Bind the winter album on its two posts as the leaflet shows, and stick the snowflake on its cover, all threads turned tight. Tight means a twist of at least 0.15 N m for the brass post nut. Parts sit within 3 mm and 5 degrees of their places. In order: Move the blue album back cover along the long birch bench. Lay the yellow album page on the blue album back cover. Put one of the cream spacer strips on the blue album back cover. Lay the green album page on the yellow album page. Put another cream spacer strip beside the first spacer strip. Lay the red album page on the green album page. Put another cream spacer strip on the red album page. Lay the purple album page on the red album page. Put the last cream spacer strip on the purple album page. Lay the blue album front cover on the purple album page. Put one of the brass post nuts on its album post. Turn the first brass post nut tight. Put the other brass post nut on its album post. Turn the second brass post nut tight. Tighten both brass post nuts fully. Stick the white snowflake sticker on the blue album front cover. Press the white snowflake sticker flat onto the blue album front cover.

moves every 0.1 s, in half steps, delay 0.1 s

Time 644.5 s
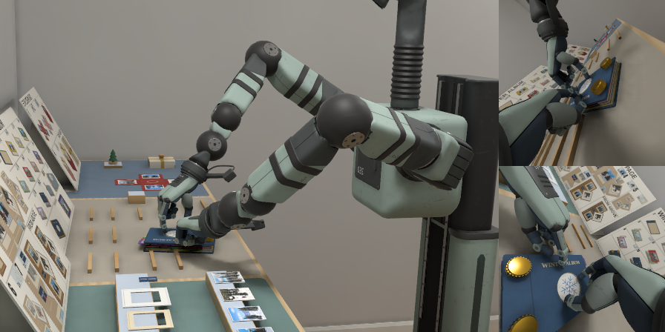C511 R456606612500600499419500442020t513517604i513562605m505536562r492534555e504514676 L467614591475593526565536433000t527434579i524407601m505466554r492468549e535532528

R504494500500488500500
R504494500500488500500
R504496498500490500500
R504496498500490500500 Li499506502
R504496500500490500500
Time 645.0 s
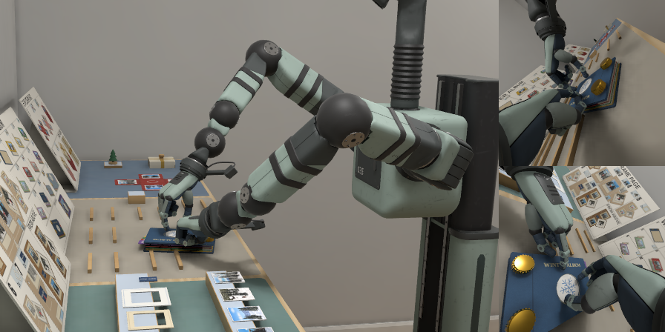C511 R457605612500600499425500434020t513517604i513562605m505536562r492534555e504514678 L467614591475593526565536433000t527434579i524408601m505466554r492468549e535532528

R504496500500490500500 Li500507502
R503498501502492499500
Li500506502
hold
hold
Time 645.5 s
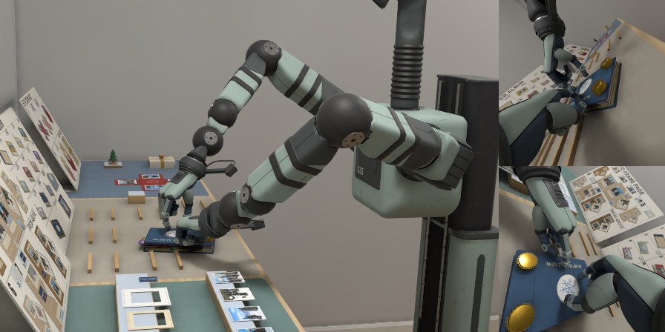C511 R457604612500600500429500430020t513517604i513562605m505536562r492534555e504514679 L466614591475593526565536433000t527434579i524408602m505466554r492468549e535532528

Li499506503
Rt500496501i500505501 Li499507503
Rt500488501i499513501 Li499506503
Rt500478500i500522500
Rt500479499i500521498 Li500502500
Li500498499
Rt500492498 Li500499499
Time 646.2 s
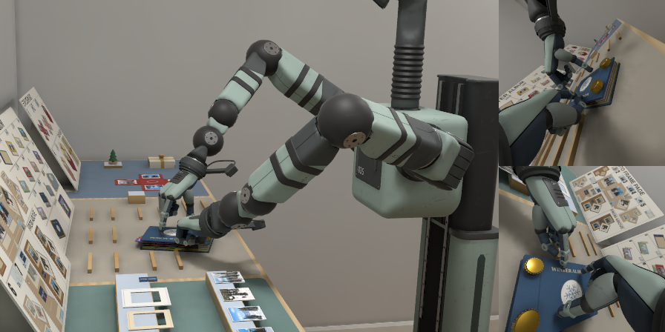C511 R458604611500600500429500430054t513495605i513586605m505536562r492534555e504514679 L467614590475593526565536433000t527434580i524410603m505466554r492468549e535532528

Li500499499
hold
Li501500500
Rt500503501i500497501 L501500502i501501501
Rt500506501i500494501
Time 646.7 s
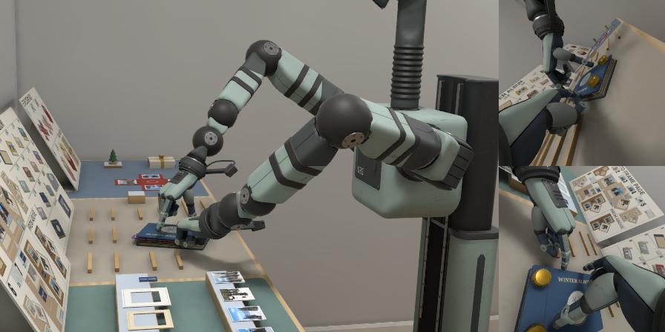C511 R457604611500600500429500430061t513489603i513589604m505536562r492534555e504514679 L467615591476594526565535433000t527434580i524407601m505466554r492468549e535532528

Rt500509499i500491498 L501502502
Rt500510494i500490493
Rt500511489i500490489
Rt500510488 Li500501500
Rt500504494i500497494 L503502501
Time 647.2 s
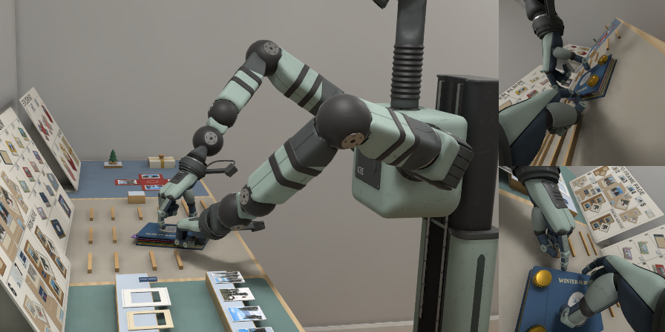C511 R457604612500600500429500430037t513505597i513572596m505536562r492534555e504514679 L467615591475593526565536433000t527434580i525406602m505466554r492468549e535533528

Rt500502497i500499499 Li499502501
Rt500502499i500497499m500500499r500500499 Li499503501
Rt500501499i500499499m500500501r500501500
Rt500501500i500499500m500500501 L502502499
Rt500502500i500499500m500500498r500500499
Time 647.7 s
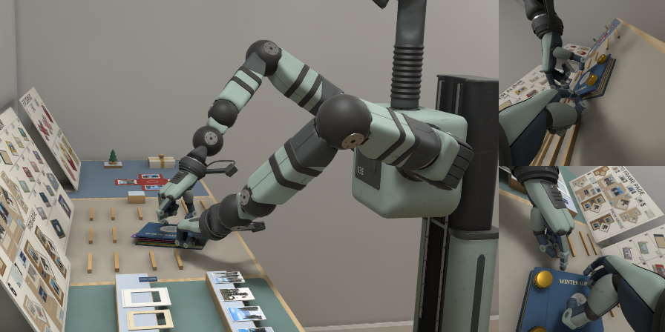C511 R457604612500600500429500430031t513509592i513569593m505536563r492534555e504514679 L467616591476594525565535433000t527434580i524408602m505466554r492468549e535533528

Rr500500498
L501498502i500499500
Rm500500498r500500498 L503500501
Rm500500498r500500498
Rm500500498
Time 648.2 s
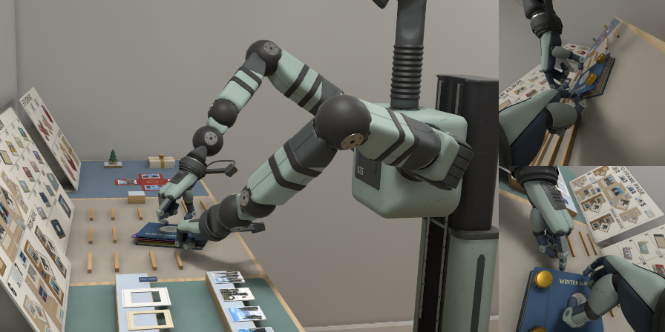C511 R457604612500600500429500430029t513511592i513568593m505537559r492534552e504514679 L467616590476594525565535433000t527434580i524407602m505466554r492468549e535533528

R500500504499502503500t500501500i500499500m500500498r500501498 L504496498
R496502515499506503500 L507490497
R492506524500510500500m500500498 L512480492
R486510531500512500500t500498499i500502498m500500505r500499504 L515472489
R485510534500514500500r500499505 L515470486
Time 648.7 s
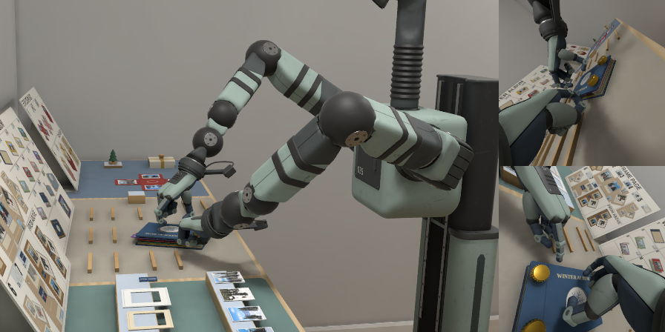C511 R455606616500600500424500435028t513511592i513568593m505536557r492535551e504514680 L469613589476594525565535433000t527434580i524407602m505466554r492468549e538530526

R488508530500512500500 L515474489
R492506521500510500500 L512482492
R496502511 L505490497
hold
hold
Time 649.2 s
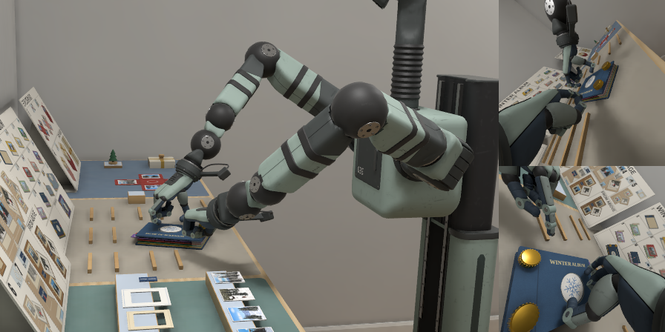C511 R453607620500600500420500440031t513510591i513570591m505537562r492534555e503515682 L470609587476594525565535433000t527434580i524407602m505466554r492468549e541527525

hold
R504504500
R504510500
R503514501500498500500
R502512499
R503508501
